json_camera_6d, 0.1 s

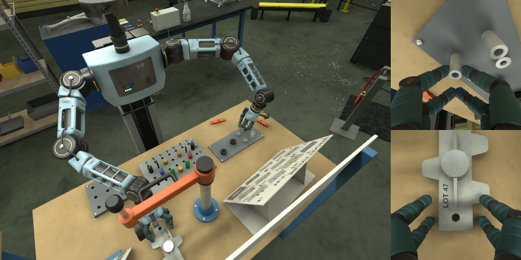R -140 397 783, 28 86 43, -84 44 -33, 67, tips 19 -42 131, 19 42 131, -19 42 131, -19 -42 131. L 264 -23 1094, -29 61 74, -12 74 -66, 12, tips 19 13 130, 19 -15 131, -19 -6 128, -19 6 128. Base. Camera 862, -5 -67 -74
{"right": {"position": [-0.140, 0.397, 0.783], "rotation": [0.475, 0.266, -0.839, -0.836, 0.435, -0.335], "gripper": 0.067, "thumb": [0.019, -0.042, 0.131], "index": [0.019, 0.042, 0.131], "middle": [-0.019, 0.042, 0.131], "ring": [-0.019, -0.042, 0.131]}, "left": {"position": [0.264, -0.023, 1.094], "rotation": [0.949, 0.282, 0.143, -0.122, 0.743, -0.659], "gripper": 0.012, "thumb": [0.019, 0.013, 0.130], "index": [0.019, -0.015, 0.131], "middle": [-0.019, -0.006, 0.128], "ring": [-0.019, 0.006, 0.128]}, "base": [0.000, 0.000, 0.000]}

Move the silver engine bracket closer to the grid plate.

{"right": {"position": [-0.140, 0.398, 0.784], "rotation": [0.473, 0.265, -0.840, -0.836, 0.437, -0.333], "gripper": 0.068, "thumb": [0.019, -0.043, 0.131], "index": [0.019, 0.042, 0.131], "middle": [-0.019, 0.043, 0.131], "ring": [-0.019, -0.043, 0.131]}, "left": {"position": [0.264, -0.025, 1.091], "rotation": [0.949, 0.282, 0.143, -0.121, 0.743, -0.658], "gripper": 0.000, "thumb": [0.019, 0.001, 0.125], "index": [0.019, 0.004, 0.123], "middle": [-0.019, 0.005, 0.122], "ring": [-0.019, -0.005, 0.122]}, "base": [0.000, 0.000, 0.000]}
